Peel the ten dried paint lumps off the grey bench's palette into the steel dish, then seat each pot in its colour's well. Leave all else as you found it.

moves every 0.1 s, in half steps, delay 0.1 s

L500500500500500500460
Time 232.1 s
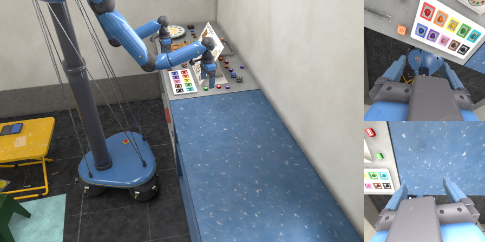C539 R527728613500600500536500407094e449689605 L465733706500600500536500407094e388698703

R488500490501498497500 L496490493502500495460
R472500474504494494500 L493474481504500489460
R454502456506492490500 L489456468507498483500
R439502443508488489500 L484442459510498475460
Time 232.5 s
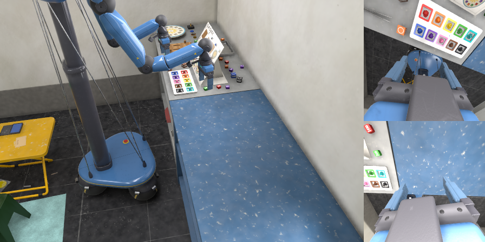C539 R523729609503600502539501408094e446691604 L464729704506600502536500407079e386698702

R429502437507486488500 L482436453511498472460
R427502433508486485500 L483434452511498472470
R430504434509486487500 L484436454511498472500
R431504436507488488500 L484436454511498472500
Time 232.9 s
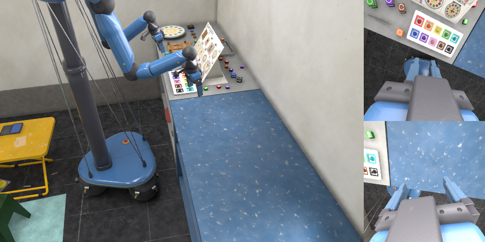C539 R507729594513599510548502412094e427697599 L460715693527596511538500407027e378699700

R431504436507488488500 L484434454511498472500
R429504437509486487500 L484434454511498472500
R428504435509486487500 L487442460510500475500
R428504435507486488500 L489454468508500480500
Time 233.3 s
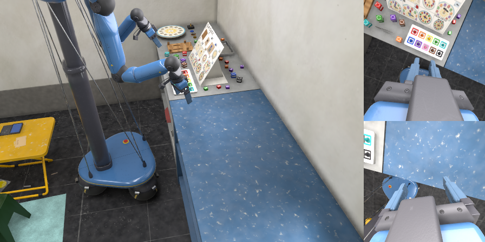C539 R492730580522596518557503418094e411700599 L457700683546586520539500408027e374700699

R431502436506486486500 L493472481505500487500
R431502436506488486500 L498488492
R439502443506488490500
R451504455505490493500
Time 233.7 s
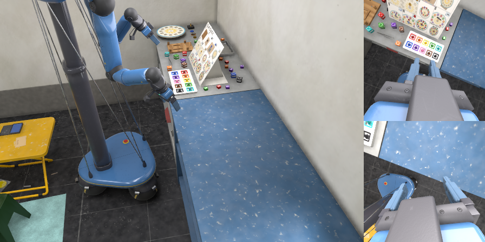C539 R476730565530591527565500424094e404700603 L456695679553582522539500408027e373700698

R471502472505494496500
R488502490
hold
R500500500498500501500
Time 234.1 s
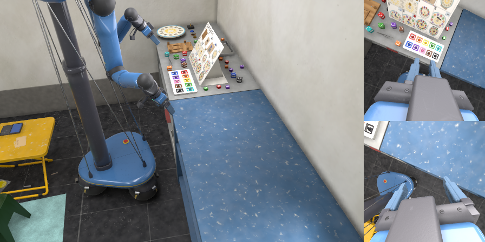C539 R471731560532590530568500427094e404700603 L456695679553582522539500408027e374700698

hold
B500503497
L500500500 B501510490
B502519479
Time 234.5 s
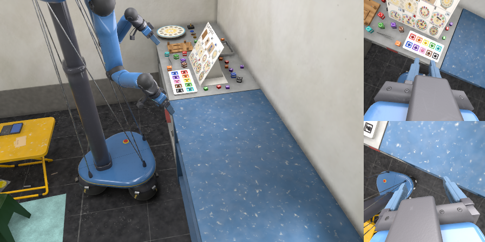C539 R470731560532590530568500427094e404700603 L456695679553582522538500408027e374700698

B503529469
B504538460
B505546453
B506551446
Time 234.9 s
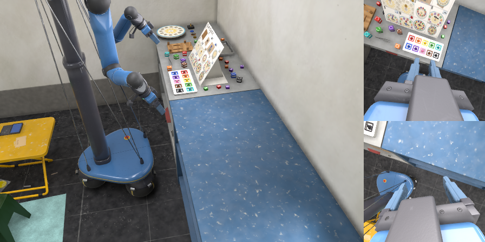C539 R457731563535590526560500420094e397700612 L456695683555582516528500404027e376700709

B507555441
B508558438
B508560436
B508560436
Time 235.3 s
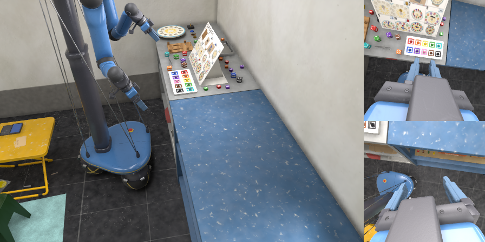C539 R435731574539590519544500410094e386700631 L456695692557582506510500401027e382700731

B508558437
B508555441
B507550446
B505544452
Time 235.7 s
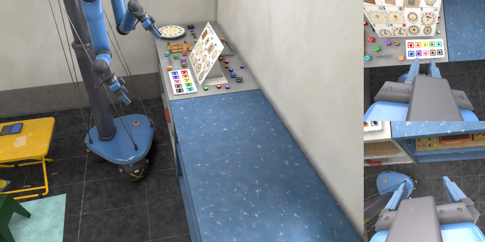C539 R416731588542590511526500403094e378700654 L458695700557582494491500400027e393700752

B504537460
B503529469
B502519479
B500510489
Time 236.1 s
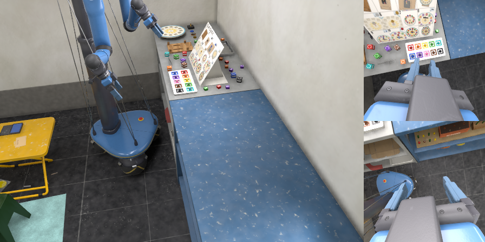C539 R405731598543590506515500401094e375700669 L461695704556582488479500402027e403700765

hold
hold
hold
hold
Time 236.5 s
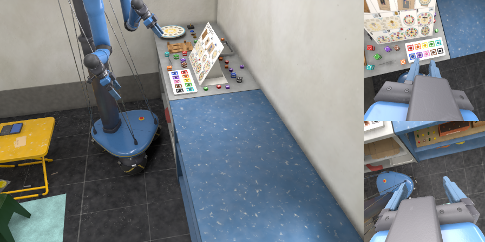C539 R404731598543590506514500401094e375700672 L461695704556582487478500402027e404700767

hold
hold
L514512502499496503500
L531526500501494506500
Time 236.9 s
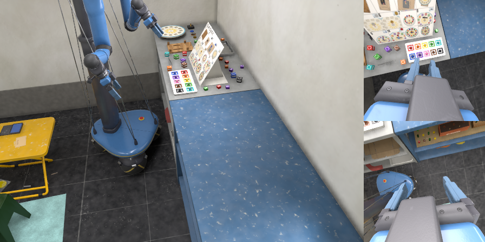C539 R404731599543590506514500401094e375700672 L461696704556582487479500402027e404700767

L548540499503490510500
L559550498502488513500
L565556502502486513500
L563556502502486513500
